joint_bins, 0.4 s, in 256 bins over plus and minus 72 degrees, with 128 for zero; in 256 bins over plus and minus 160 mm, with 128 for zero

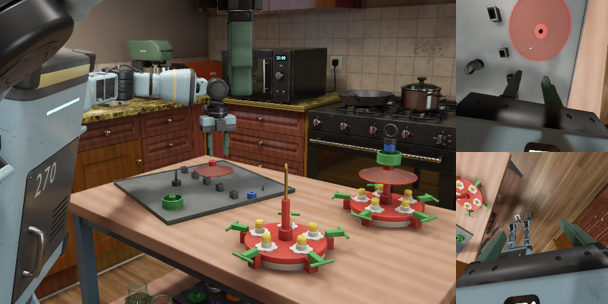R joints 140 45 -89 91 118 -115 52, 423 -266 424, 0 0 -100, 0 -100 0, 110. L joints 102 84 -94 76 92 -85 -84, 392 649 98, 0 -1 -100, 97 25 0, 41. Torso joints 491. Base. Camera 399 -795 473, 2 97 -25, 100 -2 -2

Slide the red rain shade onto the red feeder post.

128 128 128 128 128 128 128 255 135 125 113 101 136 134 103 95 127 128 128 128
